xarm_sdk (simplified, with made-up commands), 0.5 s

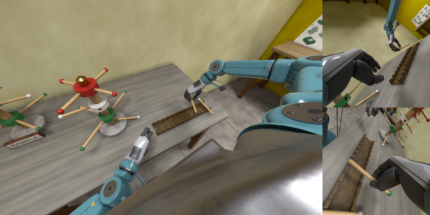R 411 -435 86, 3 -11 -99, 40 91 -9, 8, tips 15 36 124, 21 58 125, 4 59 125. L 324 -92 111, 47 -53 -71, -43 56 -70, 20, tips 15 -29 124, 21 -64 126, 4 -64 125. Base. Head -32 53. Camera 134 -39 587, 51 -32 -80, -53 -85 0
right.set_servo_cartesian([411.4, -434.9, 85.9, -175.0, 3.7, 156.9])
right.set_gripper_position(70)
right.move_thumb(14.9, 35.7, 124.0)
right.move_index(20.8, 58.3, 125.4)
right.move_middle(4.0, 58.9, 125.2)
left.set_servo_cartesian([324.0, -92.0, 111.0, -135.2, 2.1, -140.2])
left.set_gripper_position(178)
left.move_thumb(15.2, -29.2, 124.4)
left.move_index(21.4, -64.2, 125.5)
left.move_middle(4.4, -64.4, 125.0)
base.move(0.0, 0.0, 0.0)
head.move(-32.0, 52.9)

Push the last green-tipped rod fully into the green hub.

right.set_servo_cartesian([439.7, -357.6, 102.4, -177.4, 3.6, 135.1])
right.set_gripper_position(0)
right.move_thumb(15.9, 45.1, 121.3)
right.move_index(21.1, 51.5, 122.8)
right.move_middle(4.1, 55.5, 123.8)
left.set_servo_cartesian([324.0, -91.9, 111.0, -135.2, 2.1, -140.2])
left.set_gripper_position(174)
left.move_thumb(15.3, -29.3, 124.3)
left.move_index(21.2, -64.0, 125.3)
